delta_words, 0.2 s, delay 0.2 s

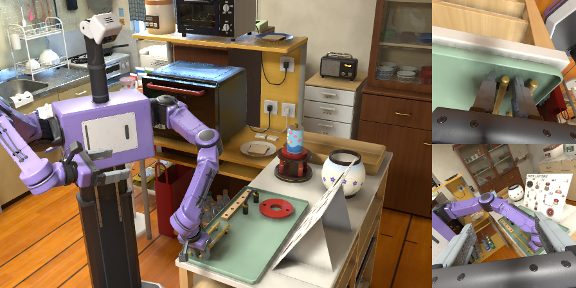R -289 563 1132, 77 15 62, 58 24 -78, 94. L -67 976 1259, 21 91 37, -87 0 48, 28. Base. Camera 1000, -1 41 91, 100 2 0

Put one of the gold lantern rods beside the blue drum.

R right 0 L down 1 close 28 B500500500
